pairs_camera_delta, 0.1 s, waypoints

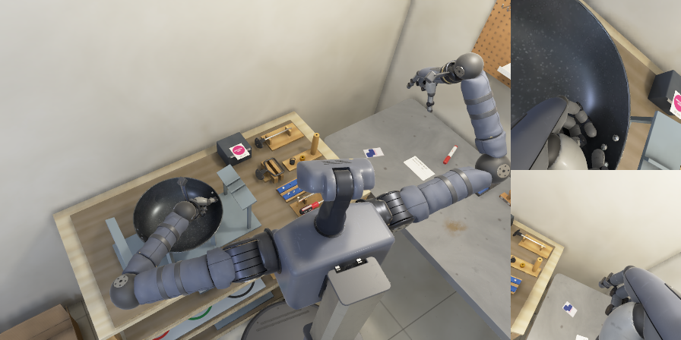R 533 -238 1372, -2 62 78, -35 -74 58, 72, tips 15 -12 123, 15 106 124, 6 44 74, -10 40 66, -21 39 59. L -163 111 1570, 71 -13 69, 68 -14 -72, 9, tips 18 -30 106, 18 -64 108, 7 -44 74, -10 -40 66, -21 -39 59. Base. Camera 1478, 2 -62 -78

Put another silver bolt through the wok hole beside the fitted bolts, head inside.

R: position x=+1 y=+1 z=+0 grip=-1 thumb thumb_x=+0 thumb_y=+0 thumb_z=+0 index index_x=+0 index_y=+0 index_z=+0 middle middle_x=+0 middle_y=+0 middle_z=+0 ring ring_x=+0 ring_y=+0 ring_z=+0 little little_x=+0 little_y=+0 little_z=+0 | L: position x=-9 y=-11 z=-30 rotation rx=+0.5 ry=+0.2 rz=+0.6 grip=+1 thumb thumb_x=+0 thumb_y=+0 thumb_z=+0 index index_x=+0 index_y=+0 index_z=+0 middle middle_x=+0 middle_y=+0 middle_z=-1 ring ring_x=+0 ring_y=+0 ring_z=+0 little little_x=+0 little_y=+0 little_z=+0 | base forward=+0 left=+0 turn_left=-0.1
